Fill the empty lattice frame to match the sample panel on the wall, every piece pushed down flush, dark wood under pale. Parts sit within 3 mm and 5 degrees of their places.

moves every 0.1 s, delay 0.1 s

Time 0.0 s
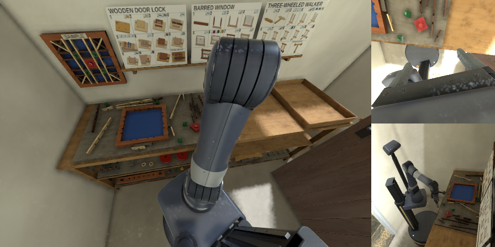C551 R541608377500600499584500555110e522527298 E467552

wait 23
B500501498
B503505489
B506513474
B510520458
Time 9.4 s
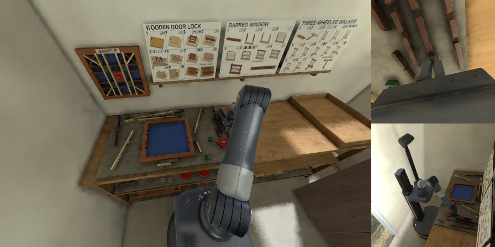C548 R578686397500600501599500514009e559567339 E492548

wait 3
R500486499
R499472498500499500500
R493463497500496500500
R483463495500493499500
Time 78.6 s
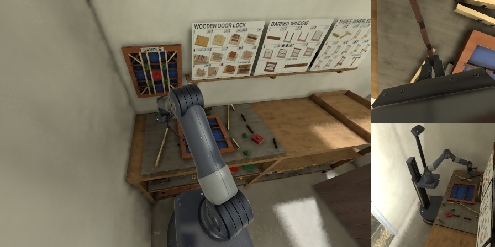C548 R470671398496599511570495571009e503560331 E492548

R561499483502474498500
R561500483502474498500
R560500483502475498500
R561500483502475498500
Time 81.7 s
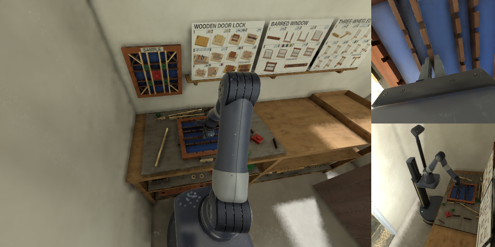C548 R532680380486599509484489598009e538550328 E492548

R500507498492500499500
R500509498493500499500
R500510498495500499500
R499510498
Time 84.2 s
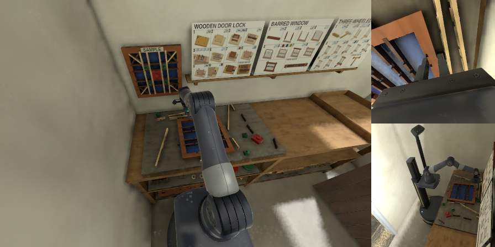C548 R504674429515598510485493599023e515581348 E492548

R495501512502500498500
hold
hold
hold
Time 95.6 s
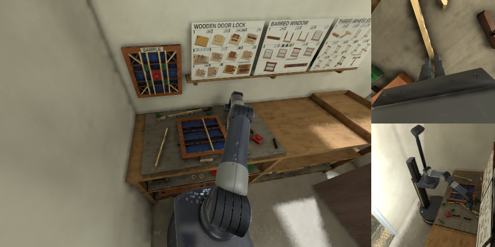C548 R589686436504599516597500476009e563598351 E492548

R494463491500498499500
R487465484500496499500
R475477472500493498500
R465492461499490497500
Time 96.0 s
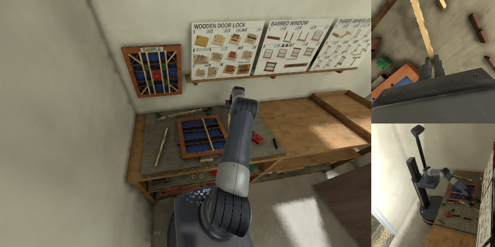C548 R586673433505599517598499479009e560584348 E492548

R460499456499489496500
R459500455499488496500
R459501455499488496500
R459502455499488496500
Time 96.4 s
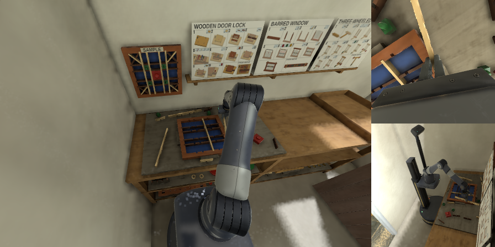C548 R570671415507598517600493495009e551563338 E492548

R461503457500489496500
R465506461500490497500
R475512472500493498500
R488517486500496499500
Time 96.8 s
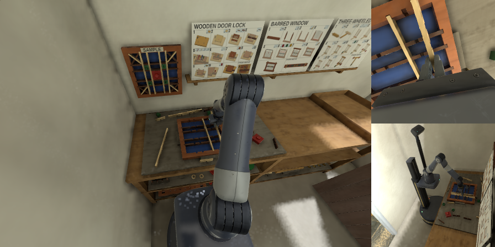C548 R554673397510598519598487512009e542551330 E492548

R496512494
R499503498
hold
hold
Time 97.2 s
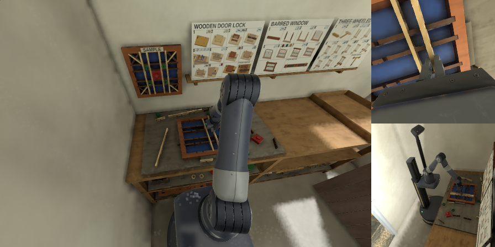C548 R550677393511598520598486516009e540552330 E492548

R501500500
hold
hold
R501501500
R501503500499501500500
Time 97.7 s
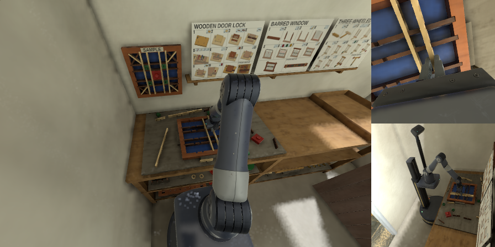C548 R550678393511598519598486516009e540552331 E492548

R501504500
R500504499
R500502496
R500502495499500500500
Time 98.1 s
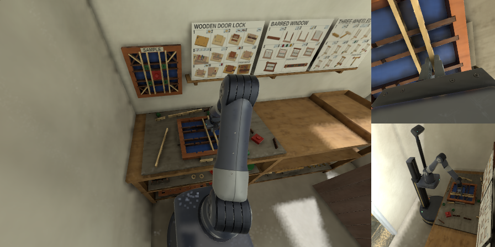C548 R550679394511598518598486515009e540553332 E492548

R498502496
R497503498
R497503499499500501500
R498503499499500504500
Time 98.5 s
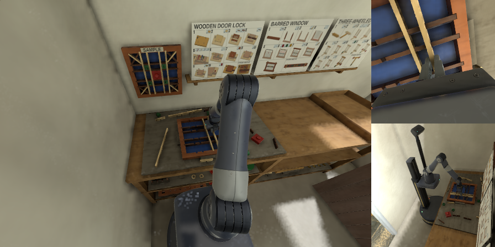C548 R550679393511598518598486515009e540553332 E492548

R499503499499500507500
R500504499499500507500
hold
hold
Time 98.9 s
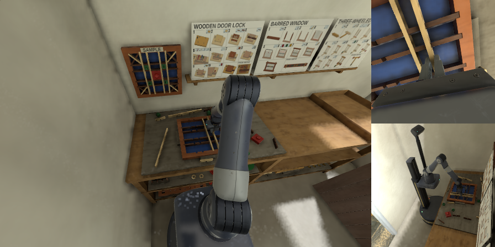C548 R550681393504599516599494516009e542554333 E492548

R499499499
R499499499500500501500
hold
hold
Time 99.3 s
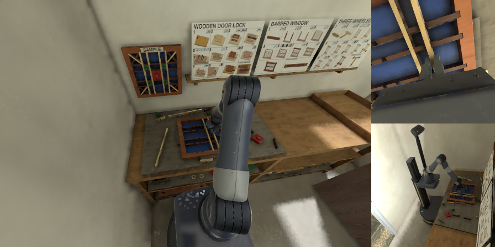C548 R550681393503599516599495516009e543555333 E492548

R500503499500500503500
R500506498499500505500
R500509498499500504500
R500509499
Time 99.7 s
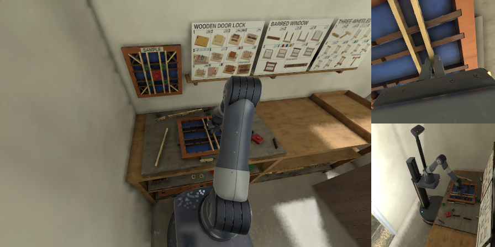C548 R550683393499599515599499516009e544556334 E492548

R500506499
hold
hold
R500503499500500500513
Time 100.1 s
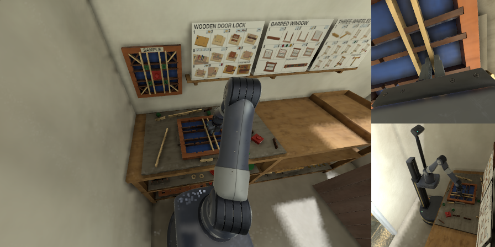C548 R550684393497599515599500516009e545557335 E492548

R500502499
R500501499
R500495499
R500483499
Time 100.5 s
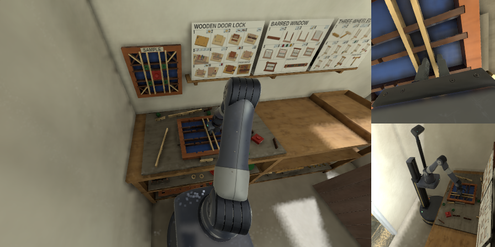C548 R550685393497599515599500516022e545557335 E492548

R497473498
R481471494500502500500
R462477489498504500500
R449487485497504500500
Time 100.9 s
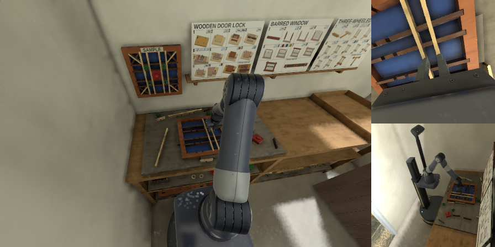C548 R544675391498599515599500514022e542551330 E492548

R445497483497505501500
R444501482497505501500
R443501482497505501500
R442501483497505501500
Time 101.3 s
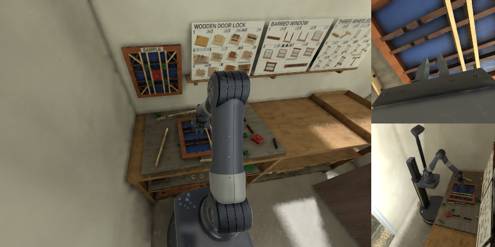C548 R521673384499599511600501506022e530548326 E492548

R442502483497506500500
R444502483497505500500
R443501482497505501500
R443501482497505501500
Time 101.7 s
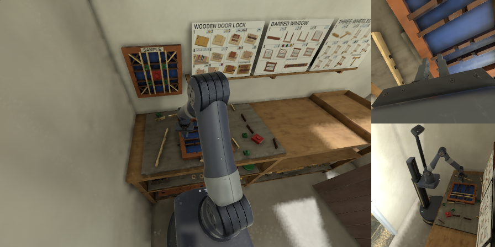C548 R496674376500600506600500498022e516548324 E492548

R443501483497505501500
R445501483497505500500
R448501484497505500500
R459501487498504501500
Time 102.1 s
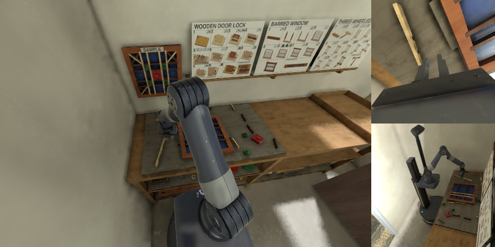C548 R471675369501600502600499490022e503551321 E492548

R473500491499503501500
R487499495
R496499499
hold
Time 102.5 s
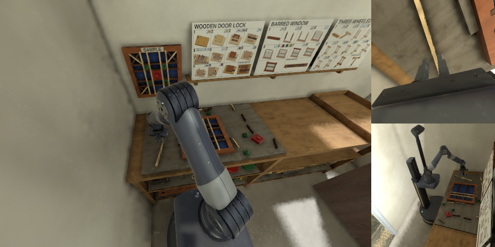C548 R461675366501600501599499486022e496553319 E492548

hold
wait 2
R502499500
R503499500
hold
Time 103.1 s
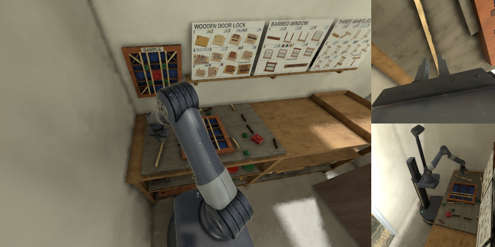C548 R461675366501600501599500487022e496554319 E492548

hold
hold
R502513499
R502526499500500499500
R502528499
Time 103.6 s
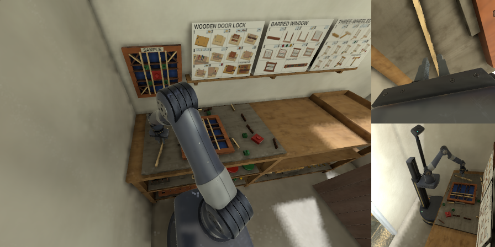C548 R461679366501600501599499487022e495555320 E492548

R501521500500500500500
R501511500
hold
hold
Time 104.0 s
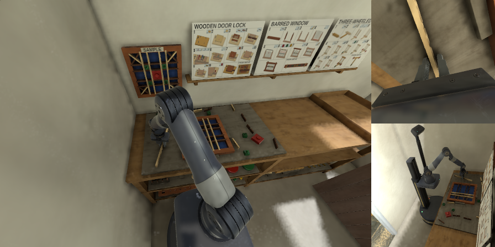C548 R461687366501600500599499487022e492560324 E492548

R501499499500500500478
hold
hold
hold
hold
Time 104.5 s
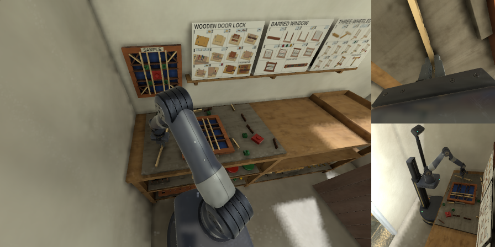C548 R461687366501600500599499487010e492560324 E492548

hold
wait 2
R501486500
R502473500
R508464502500499500500
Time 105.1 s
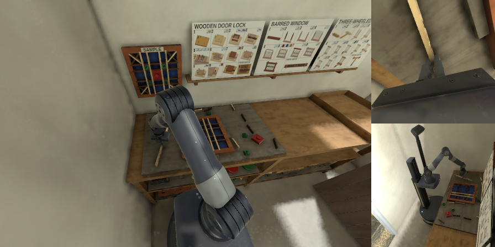C548 R461683366501600500599499487009e493559323 E492548

R516463505500497499500
R533476511500495498500
R549492517500493496500
R556500521500492496500
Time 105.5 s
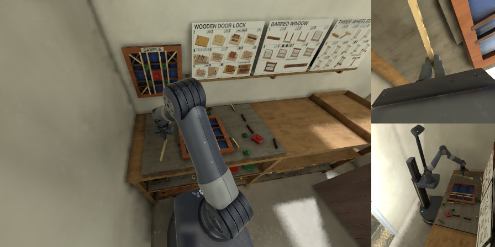C548 R472671370503600501600497492009e500551320 E492548

R556500522500491496500
R556500521501491495500
R555501521501491495500
R554503521501492496500
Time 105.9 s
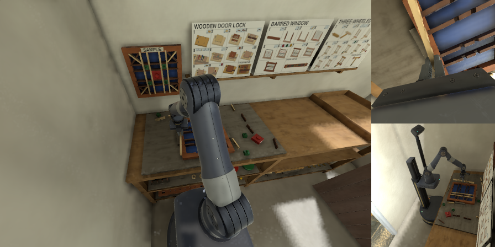C548 R495671379509600502599491506009e511550324 E492548

R550507519501493496500
R534513512501495497500
R518516506501497498500
R506511502
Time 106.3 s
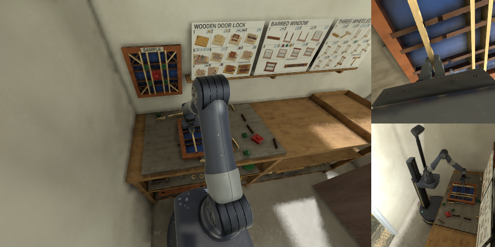C548 R513676387513599503598487515009e519553330 E492548

hold
R500500499
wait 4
R500499499
hold
hold
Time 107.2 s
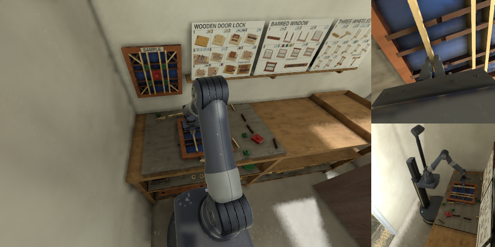C548 R513678387514599504598486515009e519555331 E492548

hold
R500500499
R500501500500499499500
R500503500
R500504499
R500503497499500500500
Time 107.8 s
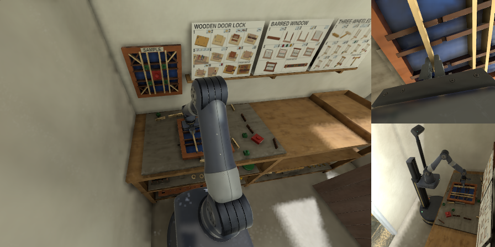C548 R513679387515599504597485516009e519555332 E492548

R500501496
R499500497
R498500498
R497500498500500501500
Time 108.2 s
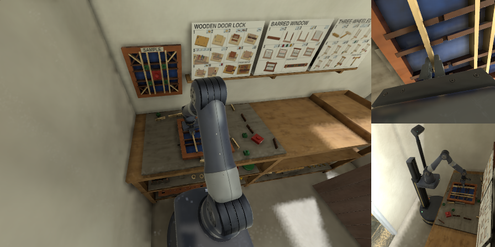C548 R513680386515599503597485516009e518556332 E492548

R497501498499500503500
R498503498499500506500
R499505498499500508500
R499504498499500506500
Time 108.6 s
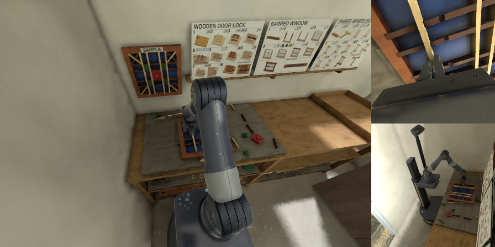C548 R512680386512599502598488516009e519556333 E492548

hold
hold
R499504498499500504500
R499508498499500506500
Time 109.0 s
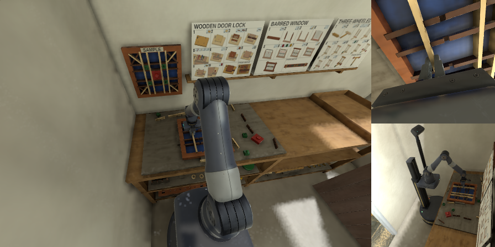C548 R513681386507600502598493516009e520556333 E492548

R499510498499500505500
R499510498
R499507498
hold
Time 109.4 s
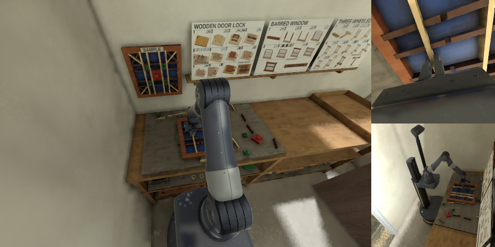C548 R513685386501600500599499516009e522558335 E492548

hold
R499500498500500500516
hold
R499499498
R499496498
R499483498
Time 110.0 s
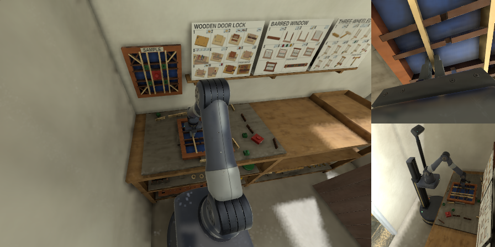C548 R513685386501600500599499516009e522558335 E492548

R499470503501503500500
R496470521504517500500
R491477541507532499500
R488488553510541499500
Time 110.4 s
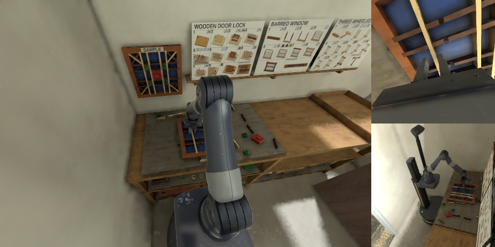C548 R512676390502600503600498505025e522554332 E492548

R488497556511543500500
R487500558512545503500
R487500557513545504500
R487500556514543505500
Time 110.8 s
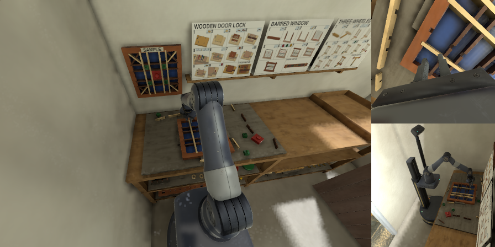C548 R506673414508599515583502444025e518564339 E492548

R488501554514541506500
R491504544512533506500
R495506531509522505500
R498504516505511503500
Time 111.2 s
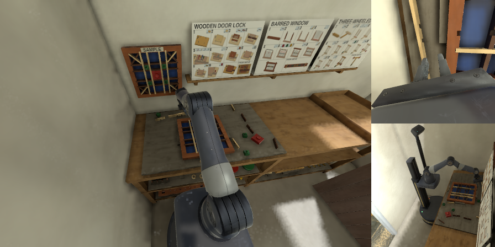C548 R501674437513595527537521409025e513580347 E492548

hold
hold
hold
R502511508501500499500
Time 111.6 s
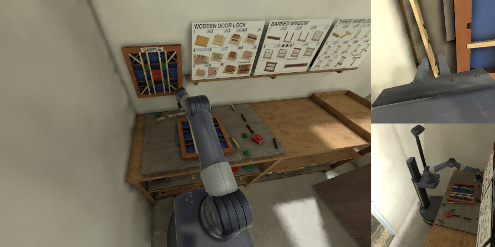C548 R500675441513595530528525407025e513584349 E492548

R502522515
R503527514
R503520509
R503511504
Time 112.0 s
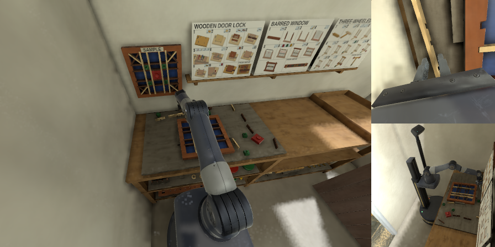C548 R500683446514594530528525407025e513594352 E492548

hold
R501499499
hold
R500499499500499500475
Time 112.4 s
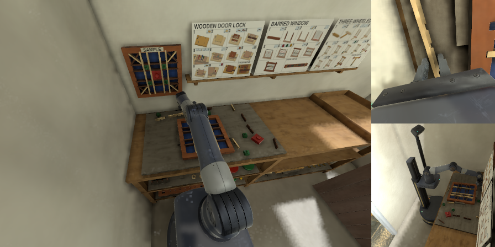C548 R501686447514594530528526407025e513598353 E492548

hold
R500499499500500500500
hold
hold
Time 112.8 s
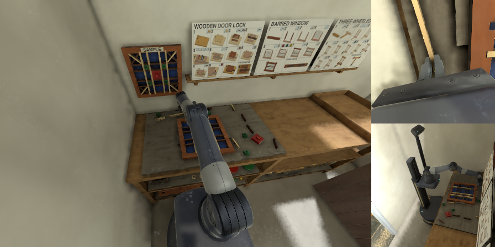C548 R501686447514594530528525408009e513598353 E492548

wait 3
R500486498
R500472495500499500500
R502462486498493499500
R507465475496486498500
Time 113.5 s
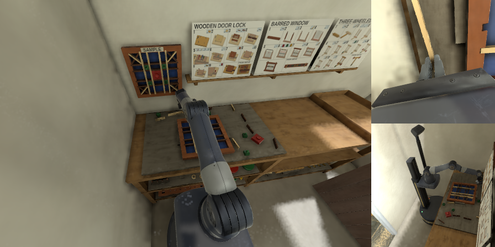C548 R501678445514594530530525408009e513593352 E492548

R514478461493475497500
R520492448491464495500
R522500443491460493500
R523501442492460491500
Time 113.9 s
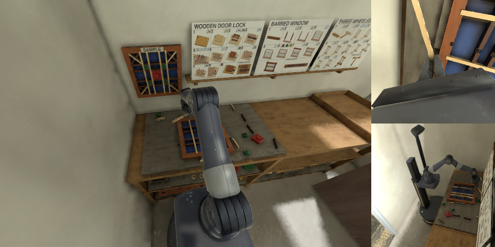C548 R507671427508596525567514427009e518571343 E492548

R524501442493459490500
R524500443494459489500
R524502444496460488500
R522504449498463489500
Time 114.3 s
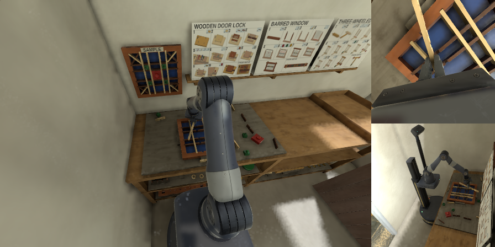C548 R517671403508597522598496480009e523555332 E492548

R516510463499473492500
R509514478500484495500
R504511491500493498500
hold
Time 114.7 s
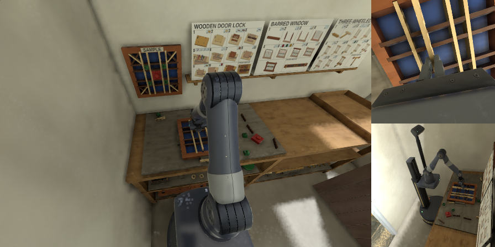C548 R523676389510597524598486515009e525549327 E492548

hold
hold
R500502500500500499500
R499505500501500498500
R499506500
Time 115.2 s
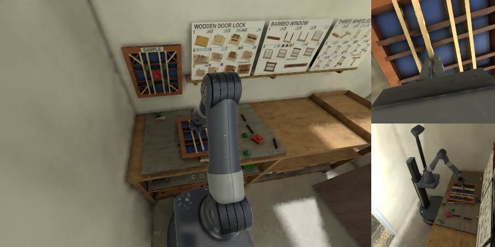C548 R523677389510597524598486516009e525549327 E492548

R500505499500500500500
R501503497
R501501496499500500500
R499501497
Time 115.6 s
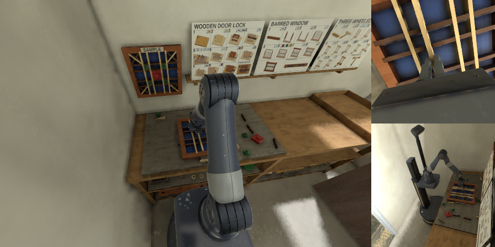C548 R523679389511596524598485516009e524551329 E492548

R498501498
R498501498500500501500
R498502499499500503500
R498503498499500506500
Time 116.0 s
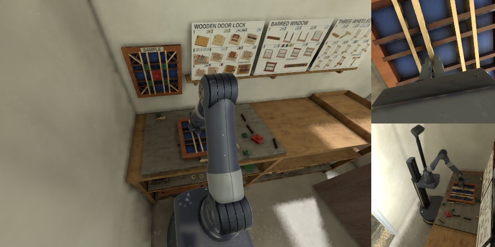C548 R522679388511596524598485516009e524551329 E492548

R499504499499500508500
R499503499
R499502499
hold
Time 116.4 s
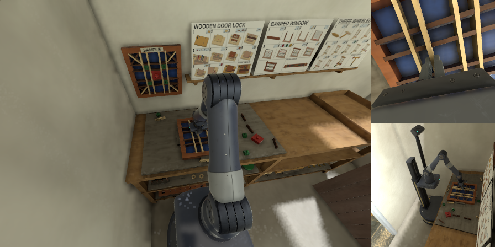C548 R522680389504597522598492516009e526551330 E492548

R499500499500500501500
hold
hold
R499503498500500504500
